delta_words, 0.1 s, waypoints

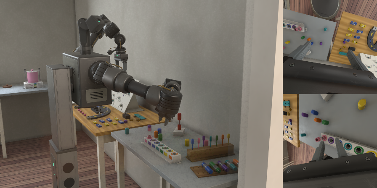R 117 566 1824, -11 84 54, 71 44 -54, 33. L -139 312 2130, 0 100 0, -45 0 90, 110. Base. Camera 734, 0 21 98, 100 2 0

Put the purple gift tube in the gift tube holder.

R right 41 up 6 near 40 tipnear 12 cw 18 tipleft 7 L right 0 B501500501
